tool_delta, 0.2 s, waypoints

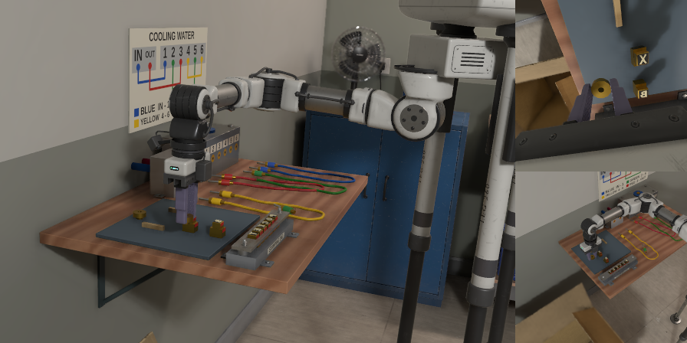R -120 400 1161, 0 100 -1, 34 1 94, 29. Base. Camera 470, 1 25 97, 100 -6 0

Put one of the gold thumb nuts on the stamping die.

R485497489499500480495 B500500500
